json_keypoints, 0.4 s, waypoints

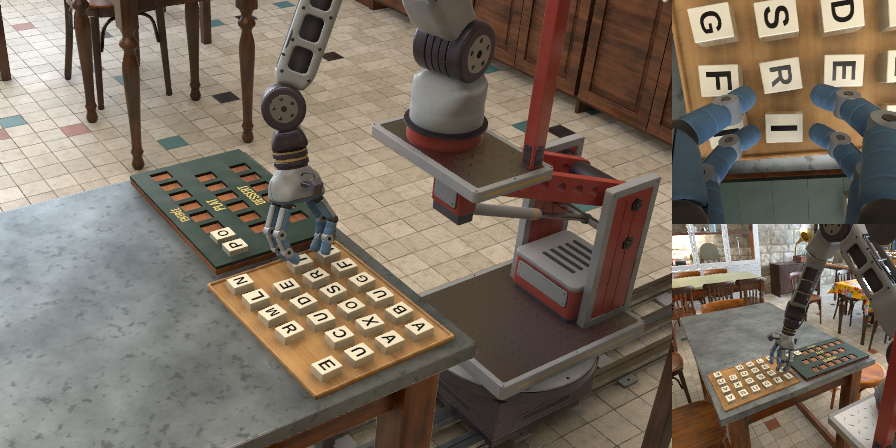R 755 194 52, 2 34 -94, 100 -3 1, 42, tips 18 -29 146, 18 29 146, -18 29 147, -18 -29 147. Base. Camera 1491 1342 936, -49 -70 -52, -83 55 4
{"arm": {"points": [752.9, 152.7, 164.3, 723.9, 194.7, 51.3, 785.9, 192.9, 51.8], "thumb": [18.4, -29.1, 146.5], "index": [18.4, 28.9, 146.5], "middle": [-18.4, 29.3, 146.7], "ring": [-18.4, -29.0, 146.7]}, "base": [0.0, 0.0, 0.000]}

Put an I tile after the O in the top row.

{"arm": {"points": [752.0, 152.5, 144.9, 723.2, 194.7, 32.0, 784.9, 192.9, 32.5], "thumb": [18.4, -29.4, 146.4], "index": [18.4, 29.0, 146.4], "middle": [-18.4, 29.2, 146.8], "ring": [-18.4, -28.7, 146.7]}, "base": [-0.1, 0.0, 0.000]}
